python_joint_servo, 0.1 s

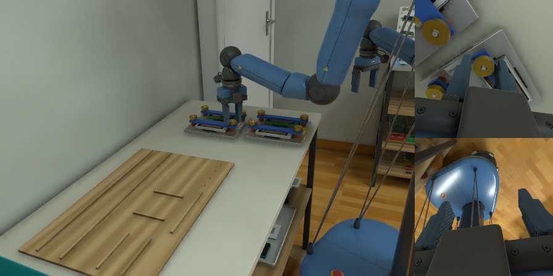R joints 16 -29 137 0 -108 -1, 243 -262 81, 0 0 -100, -26 -97 0, 94. L joints 9 8 100 0 -107 146, 474 279 61, 0 0 -100, 42 91 0, 36. Torso joints 713. Base. Camera -324 1152 567, 66 -61 -44, -70 -71 -6
right.servo_j([0.276, -0.507, 2.390, 0.001, -1.884, -0.015])
right.gripper.move(0.094)
left.servo_j([0.160, 0.132, 1.748, 0.001, -1.876, 2.546])
left.gripper.move(0.036)
torso.move(0.713)
base.move(0.000, 0.000, 0.000)

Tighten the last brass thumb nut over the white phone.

left.servo_j([0.162, 0.132, 1.748, -0.001, -1.876, 2.849])
left.gripper.move(0.021)
